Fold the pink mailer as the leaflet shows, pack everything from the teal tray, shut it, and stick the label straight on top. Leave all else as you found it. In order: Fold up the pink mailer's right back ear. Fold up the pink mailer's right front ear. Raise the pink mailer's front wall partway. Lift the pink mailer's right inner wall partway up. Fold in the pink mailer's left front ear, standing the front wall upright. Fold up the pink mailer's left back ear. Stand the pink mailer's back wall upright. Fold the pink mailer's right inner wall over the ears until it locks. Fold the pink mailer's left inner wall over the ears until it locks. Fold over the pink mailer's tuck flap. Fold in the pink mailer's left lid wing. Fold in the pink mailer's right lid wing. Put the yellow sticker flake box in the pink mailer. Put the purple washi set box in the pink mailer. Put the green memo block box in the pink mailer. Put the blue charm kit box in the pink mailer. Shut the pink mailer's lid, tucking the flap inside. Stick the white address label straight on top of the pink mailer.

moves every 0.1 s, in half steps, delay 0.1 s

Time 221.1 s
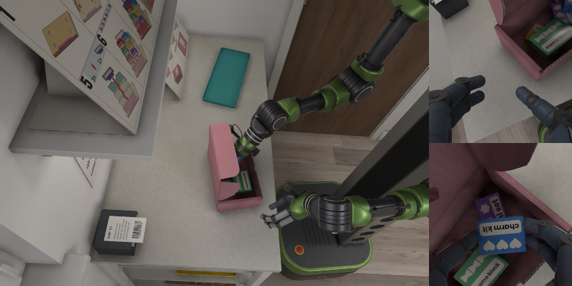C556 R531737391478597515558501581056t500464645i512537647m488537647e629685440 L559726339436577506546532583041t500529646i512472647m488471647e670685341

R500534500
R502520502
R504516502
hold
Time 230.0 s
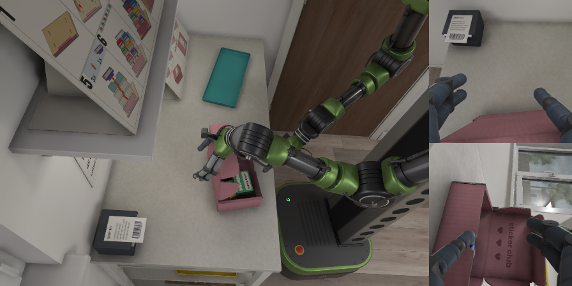C556 R562728382429508430508402481068t500457645i512542646m488542647e669680468 L503703369443582490500512599090t500554646i512447647m488447647e617680343

R499518508537466514500
R497516510537466514500
R497514514535464515500
R496510516533464515500
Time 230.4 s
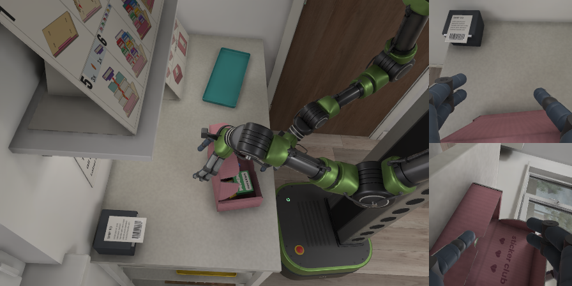C556 R562732383441519421520409464068t500457645i512542646m488542647e670681463 L503703369443582490500512599090t500554646i512447647m488447647e617680343

R496508520533462517500
R496504524531462517500
R496502524529462517500
R496500518521472514500
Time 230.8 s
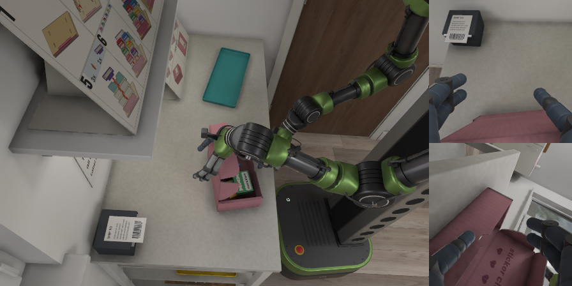C556 R562733386456529415537419454068t500457645i512542646m488542647e669682459 L503703369443582490500512599090t500554646i512447647m488447647e617680343

R499500510
hold
hold
hold
